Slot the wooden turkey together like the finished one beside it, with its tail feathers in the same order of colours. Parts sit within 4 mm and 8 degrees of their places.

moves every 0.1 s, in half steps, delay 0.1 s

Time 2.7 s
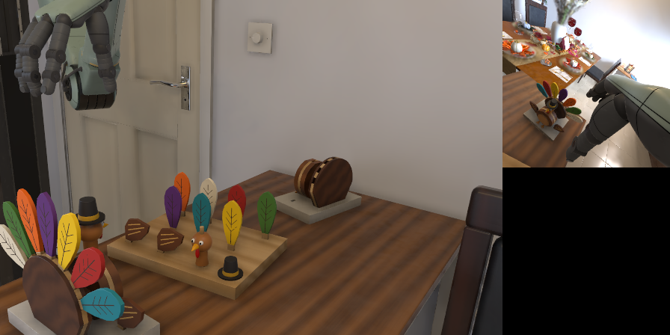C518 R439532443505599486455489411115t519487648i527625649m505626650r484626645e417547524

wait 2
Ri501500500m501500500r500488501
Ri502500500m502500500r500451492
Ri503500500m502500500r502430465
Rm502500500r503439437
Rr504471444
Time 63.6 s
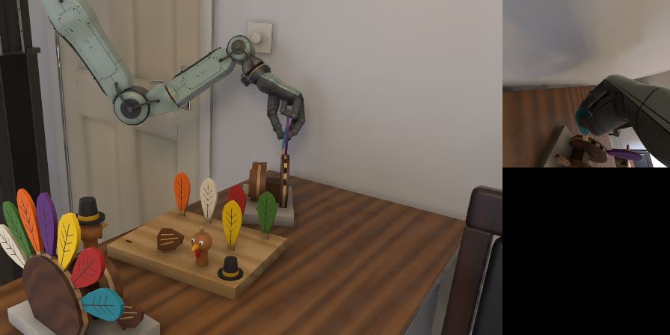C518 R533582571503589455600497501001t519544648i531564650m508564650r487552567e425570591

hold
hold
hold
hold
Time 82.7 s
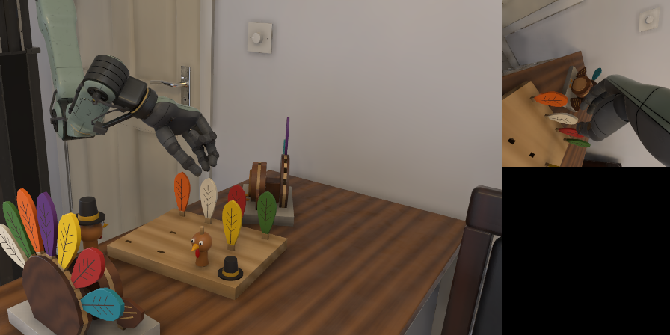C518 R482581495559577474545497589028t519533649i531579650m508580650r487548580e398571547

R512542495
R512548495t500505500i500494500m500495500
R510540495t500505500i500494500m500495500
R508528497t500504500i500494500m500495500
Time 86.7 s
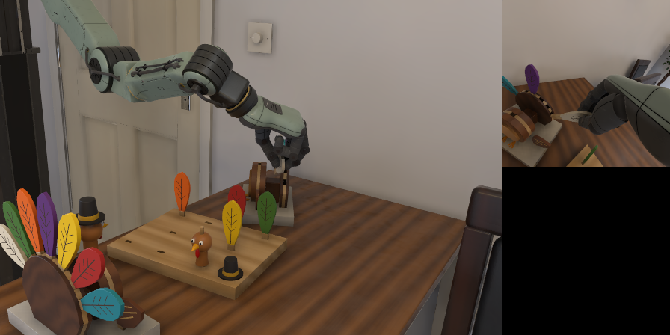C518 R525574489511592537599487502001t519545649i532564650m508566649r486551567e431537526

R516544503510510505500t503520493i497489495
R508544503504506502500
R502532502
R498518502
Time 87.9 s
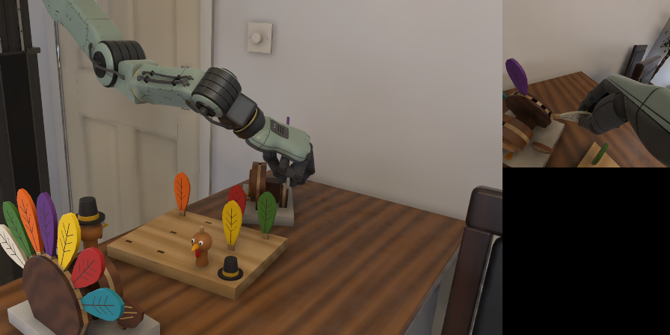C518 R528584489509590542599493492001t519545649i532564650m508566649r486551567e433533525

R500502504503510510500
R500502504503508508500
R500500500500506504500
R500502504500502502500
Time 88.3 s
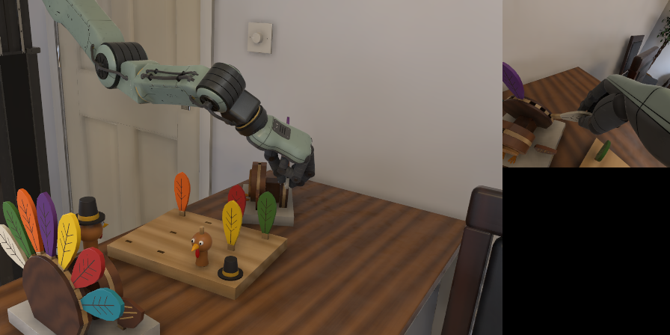C518 R528584490507590543599500486001t519545649i532564650m508566649r486551567e434534527

R501502506
R501502506
R501502506
R501502506
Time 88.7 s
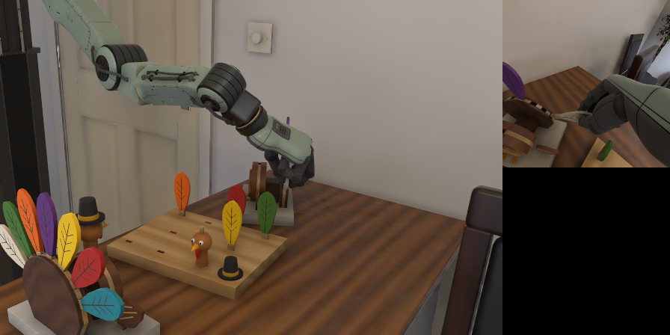C518 R528585491506590543599500485001t519545649i532564650m508566649r486551567e434535528

R501502506
R501504508
R501504510
R499506514
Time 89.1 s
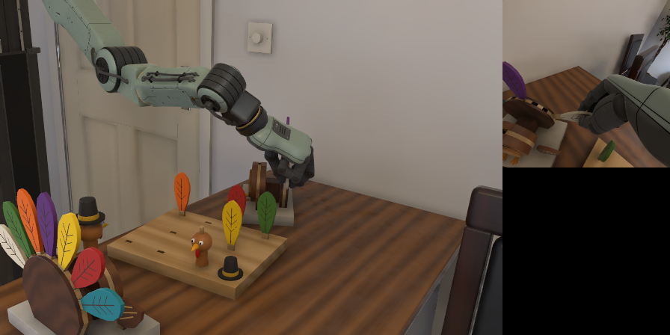C518 R528585492506590543599500485000t519545649i531564650m508566649r486551567e434537528

R501508516
R501508516
R501506514
R501506516
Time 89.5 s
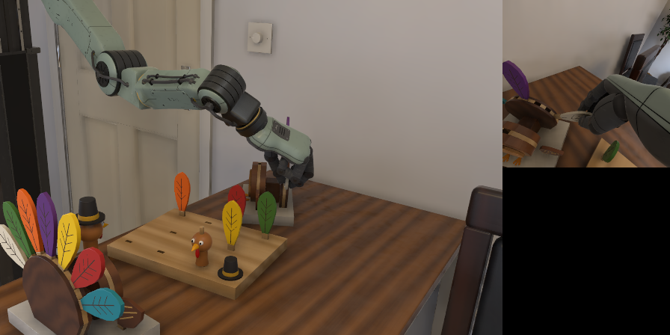C518 R528586494506590543599500485000t519545649i531564650m508566649r486551567e433539530

R501508516
R501508516
R501506514
R501506512
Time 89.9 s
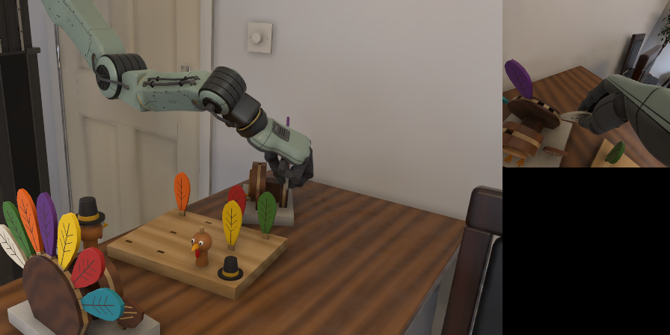C518 R529587497506590543599500485000t519545649i531564650m508566649r486551567e433541532

R501506512
R501506512
hold
R499506510
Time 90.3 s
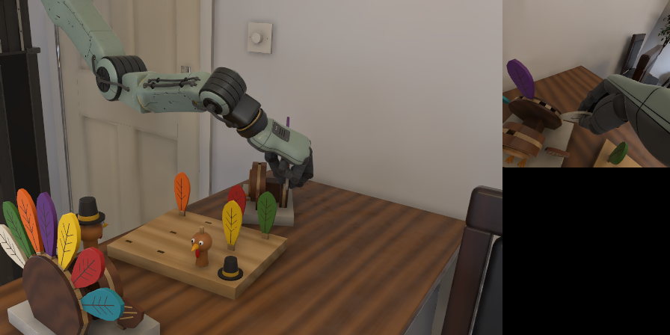C518 R529587498507590543599500485000t519545649i531563650m508566649r486551567e433542533

hold
R501506510
hold
Rt504515495i497492497m500494497
R501504508t501505499i499497499m500498499
R500504504t500499500i501500500m500501500
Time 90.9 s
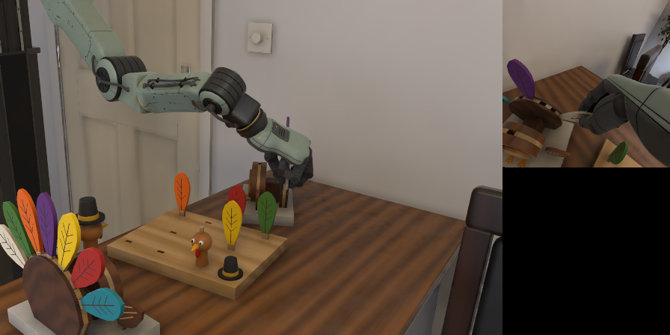C518 R529587498507590543599500485001t518545648i531564650m508566649r486551567e432542533

R500502502i501501500
R500500498t501500500m500501500
Rt501500500i500501500m500501500
Rt501498500i500503500m500503500
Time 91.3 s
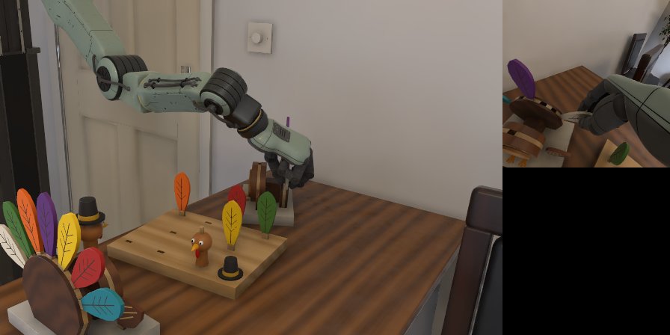C518 R529588498506590543599500486004t518543649i532565650m508568650r486551567e433542532

Rt500494499i499508500m500506500r500499504
Rt501494499i499508500m500506500r500499506
Rt501497500r501499506
Rt501500500i500502500m500501500r501499507
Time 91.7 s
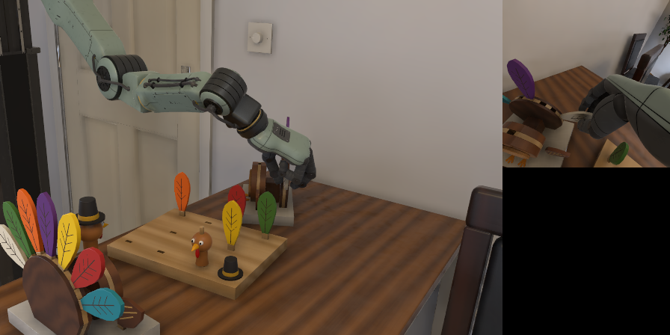C518 R529588498506590543599500486016t519538648i531573650m508574650r486550571e433542532

R497490492t500498500i500504500m500503500r501499506
R497476484t500495500i500506500m500505500r500499505
R496462474500504500500r500499503
R493452464500506500500
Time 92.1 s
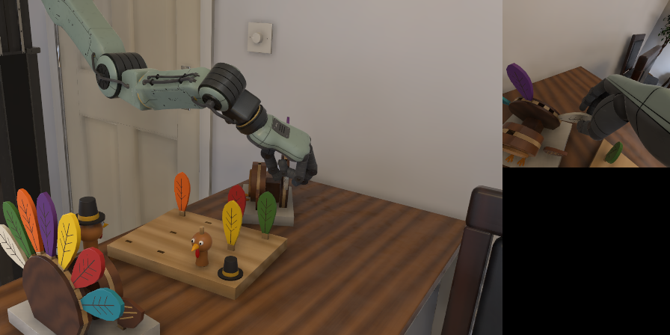C518 R528584495506590543599500485024t519535648i531578650m508578650r487549578e433540531

R488462471500516500500
R483482485500528498500
R478498496500534498500
R478502500500536498500
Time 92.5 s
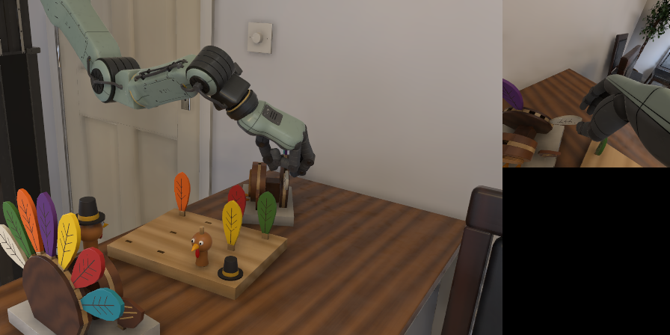C518 R526578490514590541595499470027t519533648i531579650m508579650r487548579e430543531

R478504500500536498500
R480506500500534498500
R480504500500534500500
R480504500500534500500
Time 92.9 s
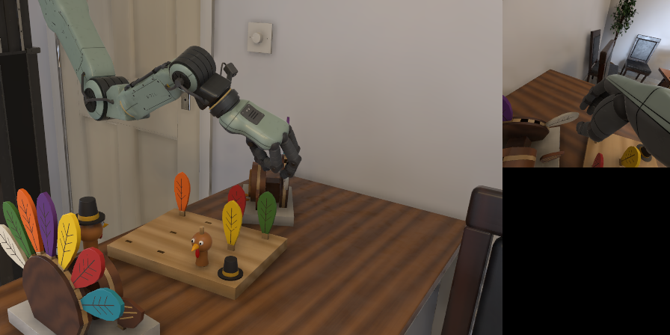C518 R521578489526590536583498445027t519533648i531579650m508579650r487548579e422556539

R480504500500534498500
R480504502500534498500
R480502502500536498500
R480502500500536500500
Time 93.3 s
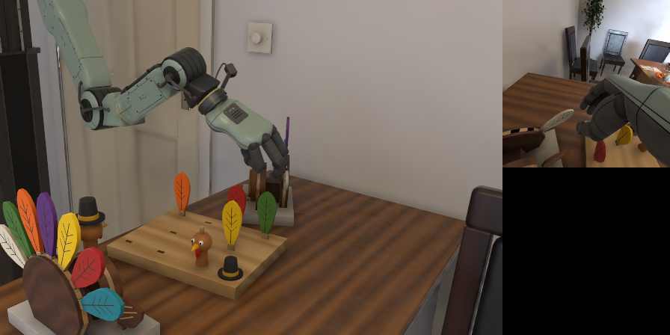C518 R517579489536589527565497424027t519533648i531579650m508579650r487548579e417564547

R480504500500534500500
R480504500500534498500
R480504500500534498500
R482504502500534500500
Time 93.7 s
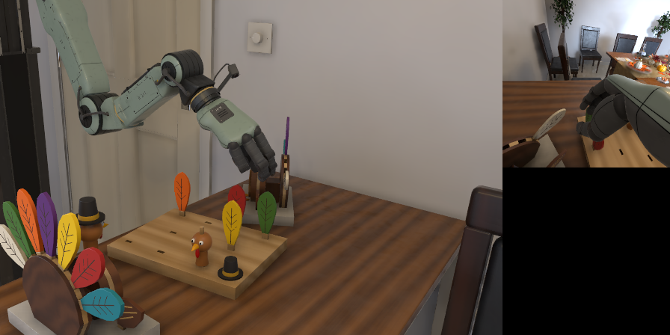C518 R513579488543589516542496409027t519533648i531579650m508579650r487548579e413569554

R482504502500536500500
R482504502500536498500
R480502500500534498500
R480502500500534500500
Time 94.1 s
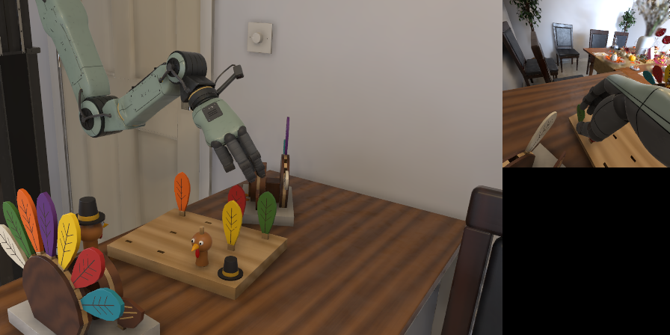C518 R509580487548588504515496401027t519533648i531579650m508579650r487548579e412572560

R482502500500536500500
R484504501500536500500
R484504501500534498500
R482504502500534498500
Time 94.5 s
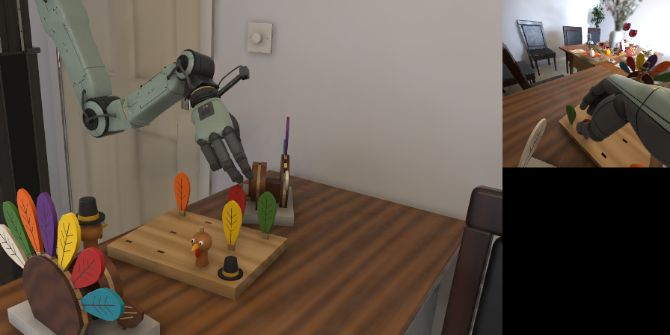C518 R504580487548587491488496401027t519533648i531579650m508579650r487548579e412573564

R482504500500534500500
R484502499500534500500
R488502501500530500500
R490502501500524500500
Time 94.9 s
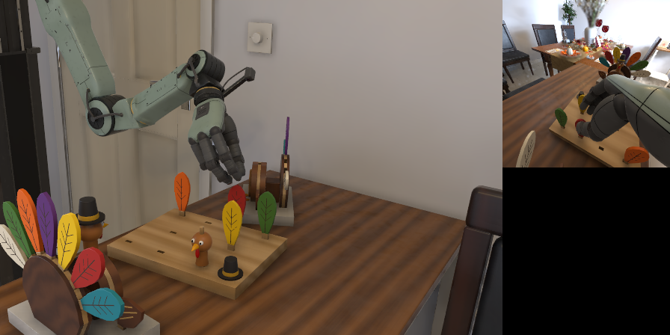C518 R500581486545587478463496407027t519533648i531579650m508579650r487548579e414572566

R492502499500518500500
R494502499500512500500
R496500500500506500500
hold
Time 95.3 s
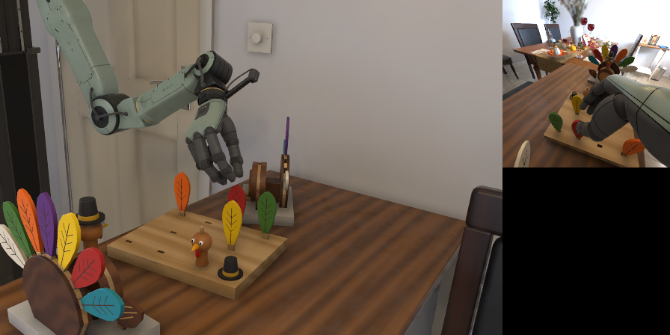C518 R498581486542586473451496413027t519533648i531579650m508579650r487548579e417571567

R500500500
hold
Rt500501500i500498500m500499500
R502512500t500505500i500495500m500496500
R506526498i500494500m500495500
R508540497t500504500i500494500m500495500
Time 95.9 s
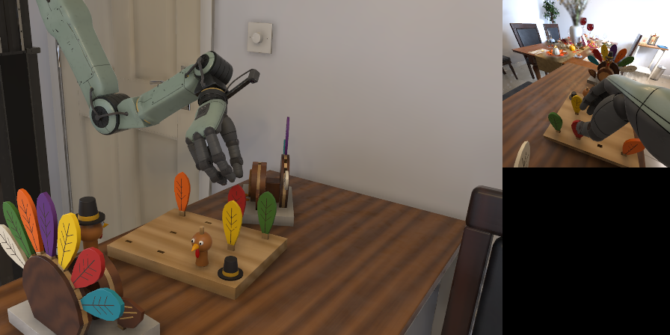C518 R499582486542586473451496413025t519534649i531578650m508578650r487548579e417571567

R508548495t500504500i500494500m500495500
R508542495i500494500m500495500
R506530496t500504500i500494499m500495500
R502518498t500504500i500494499m500495500
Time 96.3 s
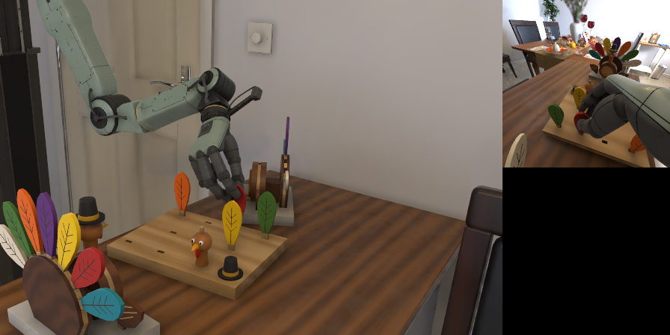C518 R500592485542586473451496413012t520540649i531570650m508572650r487548579e416572567

R500506500t500504500i500494500m500495500
Rt500504500m500495500
Rt500499500i499501500m500495500
Rt500506499i499497499m500498499
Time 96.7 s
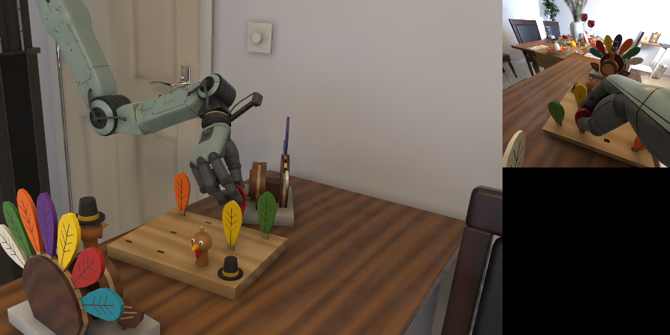C518 R501594484542586473451496413004t520542649i532564651m508566650r487548579e415572567

Rt501513495i498494497m500496497r500500497
Rt502521493i498490496m499495496r500500496
Ri498490496m499493496
Rm499492496r500500497
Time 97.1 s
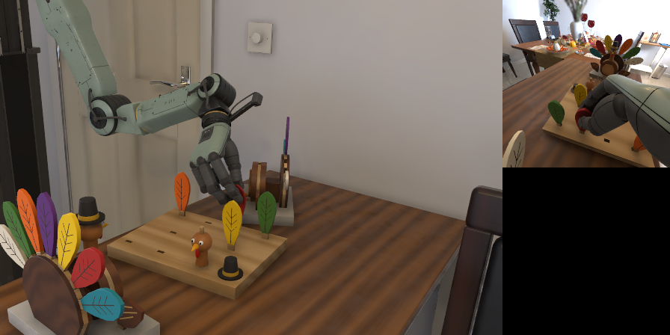C518 R501594484542586473451496413001t519544648i531564650m508565649r487548577e415572567

Rr500500497
Rr500500497
R500486500r500501497
R500470500500500502500r500501497
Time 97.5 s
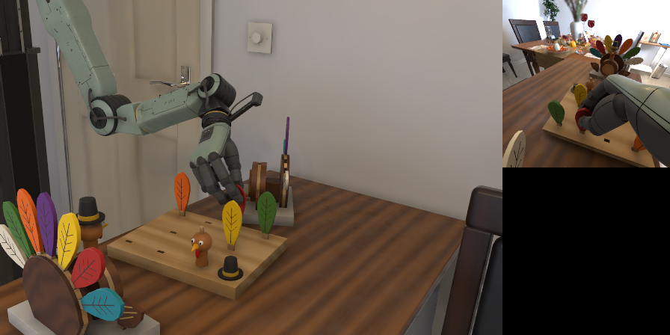C518 R501594485542586473451496413001t519545648i531564650m508565649r487548573e415572567

R502458504498496504500
R505454512498492504500r500501497
R508460525495482508500
R513470537491472513500
